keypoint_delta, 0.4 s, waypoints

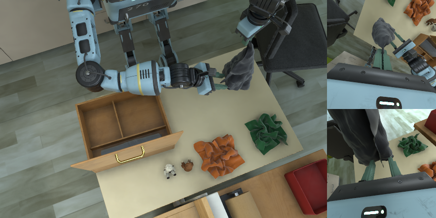R 239 1029 485, 83 53 14, 17 0 -99, 37. L 279 819 533, 1 100 0, -76 1 -64, 2. Base. Camera 2017, 1 94 34, 100 -1 0

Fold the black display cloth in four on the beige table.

R500500499502499488498499514 L500500500504500503497500497 B500500500
